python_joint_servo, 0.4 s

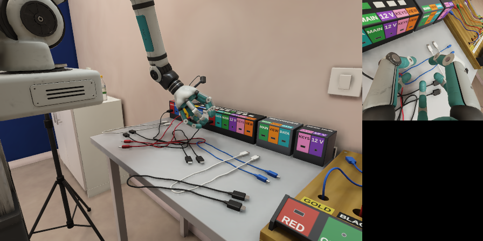R joints -12 42 120 96 -46 83, 551 -75 113, 29 -67 -69, -96 -18 -22, 55, tips 0 -35 146, 33 -11 146, 21 29 146, -21 29 146, -34 -11 146. Torso joints 807. Base. Camera -31 -608 350, 62 72 -29, 75 -66 -3
arm.servo_j([-0.216, 0.736, 2.093, 1.682, -0.799, 1.448])
arm.gripper.move(0.055)
arm.move_thumb(0.000, -0.035, 0.146)
arm.move_index(0.033, -0.011, 0.146)
arm.move_middle(0.021, 0.029, 0.146)
arm.move_ring(-0.021, 0.029, 0.146)
arm.move_little(-0.034, -0.011, 0.146)
torso.move(0.807)
base.move(0.000, 0.000, 0.000)

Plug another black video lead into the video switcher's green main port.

arm.servo_j([-0.186, 0.768, 2.013, 1.958, -0.897, 1.415])
arm.move_index(0.034, -0.011, 0.146)
arm.move_middle(0.021, 0.028, 0.146)
arm.move_ring(-0.021, 0.029, 0.147)
